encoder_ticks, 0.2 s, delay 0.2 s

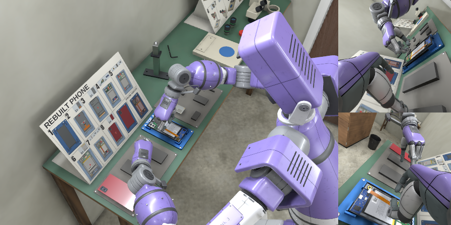R joints 82 19 -52 89 74 -79 -33, 506 38 52, 0 1 -100, 6 100 1, 8, tips 18 30 106, 18 64 108, 7 43 74, -10 40 66. L joints 60 69 -47 109 112 -25 -68, 520 194 58, 47 -27 -84, -31 84 -44, 55, tips 15 1 125, 15 -94 126, 6 -44 74, -10 -40 66. Torso joints 408. Base. Camera 87 708 1159, 32 -52 -79, -85 -53 0
2981,2260,1462,3061,2889,1149,1674,8,18,30,106,18,64,108,7,43,74,-10,40,66,2728,2831,1513,3285,3320,1761,1273,55,15,1,125,15,-94,126,6,-44,74,-10,-40,66,408,0,0,2048

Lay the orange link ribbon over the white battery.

2939,2268,1449,3064,2866,1183,1655,9,18,30,106,17,63,108,7,43,74,-10,40,66,2728,2831,1513,3285,3320,1761,1273,55,15,1,125,15,-95,126,6,-44,74,-10,-40,66,408,0,0,2048
